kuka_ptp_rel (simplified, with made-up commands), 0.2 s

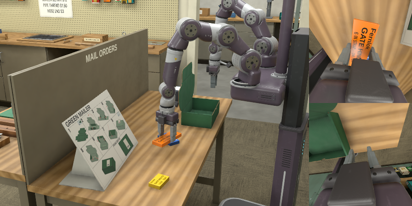R joints 9 28 22 120 0 10 -20, 357 -237 148, 0 0 -100, 18 -98 0, 40. L joints 40 45 22 102 0 11 41, 336 419 75, 0 0 -100, 99 -16 0, 56. Torso joints 792. Base. Camera -321 1700 752, 46 -82 -34, -87 -49 -1

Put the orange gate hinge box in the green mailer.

L: PTP_REL {A1 -6.27, A2 -4.67, A3 2.65, A4 6.44, A5 -2.47, A6 -4.50, A7 1.46}
L: GRIP(52.8)
